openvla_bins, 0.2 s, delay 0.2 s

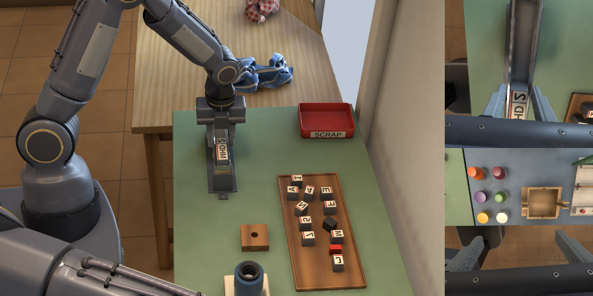R 35 359 759, 0 72 69, 14 69 -71, 110. L -4 -17 1509, 0 72 69, 100 -4 4, 38. Base. Camera 1912, 0 -72 -69

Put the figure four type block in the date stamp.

128 128 128 128 128 128 255 153 129 113 128 161 159 88 128 128 128
